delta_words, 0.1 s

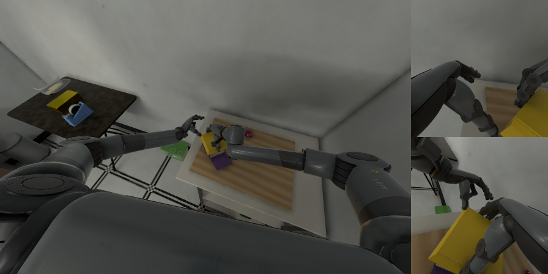R 41 639 405, -13 99 2, -36 -7 93, 96, tips 18 -25 116, 28 99 123, 6 99 123, -17 98 121. L -26 670 511, 77 62 18, -1 29 -96, 96, tips 17 14 122, 29 -106 123, 6 -107 124, -13 -40 66. Base. Camera 1599, 0 84 55, 100 0 0

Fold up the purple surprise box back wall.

R right 1 cw 9 close 4t499500500i499497501m500498500r500496500 L left 28 up 3 near 21 ccw 3t499500500i500500500m500500500r500500500 B500500500
